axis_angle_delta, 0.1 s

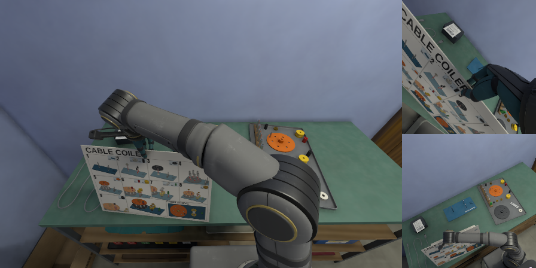R 367 324 278, -22 0 -98, 98 0 -22, 0, tips 13 34 104, 17 44 105, 1 43 104. Base. Camera 23 158 675, 74 -1 -67, -2 -100 0

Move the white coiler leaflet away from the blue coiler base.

position: 1.9 0.0 -0.7; rotation: -0.01 1.00 0.00 2.0; thumb: 0.3 2.4 -1.1; index: -0.1 -1.7 -0.9; middle: 0.2 -0.8 -0.4
base: 0.0 0.0 0.0
